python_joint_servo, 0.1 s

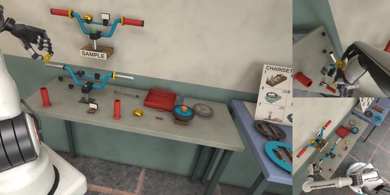R joints -68 41 63 -82 104 6, 462 505 1020, 15 -70 -70, 93 34 -13, 24, tips 25 35 155, 24 96 157, 9 63 89, -14 62 79, -31 60 72. Torso joints 463. Base. Camera -29 -403 1377, 74 42 -52, 54 -83 10
arm.servo_j([-1.194, 0.709, 1.095, -1.437, 1.807, 0.104])
arm.gripper.move(0.024)
arm.move_thumb(0.025, 0.035, 0.155)
arm.move_index(0.024, 0.096, 0.157)
arm.move_middle(0.009, 0.063, 0.089)
arm.move_ring(-0.014, 0.062, 0.079)
arm.move_little(-0.031, 0.060, 0.072)
torso.move(0.463)
base.move(0.000, 0.000, 0.000)

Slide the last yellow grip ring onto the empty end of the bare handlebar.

arm.servo_j([-1.253, 0.779, 1.053, -1.548, 1.816, 0.159])
arm.gripper.move(0.008)
arm.move_thumb(0.026, 0.050, 0.150)
arm.move_index(0.027, 0.081, 0.151)
arm.move_little(-0.030, 0.060, 0.073)
